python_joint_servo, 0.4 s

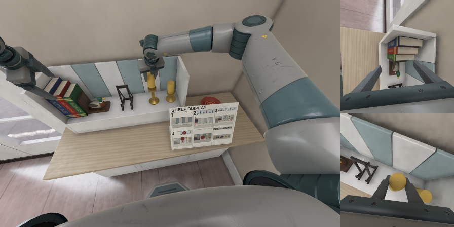R joints 100 16 -104 89 -107 64 65, 755 7 1093, 47 12 -87, 26 -97 0, 49. L joints 74 63 -53 108 -114 101 136, 646 466 1178, 40 16 -90, 89 15 43, 112. Torso joints 806. Base. Camera 131 -11 1524, 60 -11 -79, -17 -99 0
right.servo_j([1.738, 0.280, -1.824, 1.548, -1.875, 1.112, 1.127])
right.gripper.move(0.049)
left.servo_j([1.286, 1.091, -0.920, 1.883, -1.991, 1.763, 2.377])
left.gripper.move(0.112)
torso.move(0.806)
base.move(0.000, 0.000, 0.000)

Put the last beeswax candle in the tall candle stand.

right.servo_j([1.729, 0.282, -1.828, 1.552, -1.887, 1.106, 1.134])
right.gripper.move(0.039)
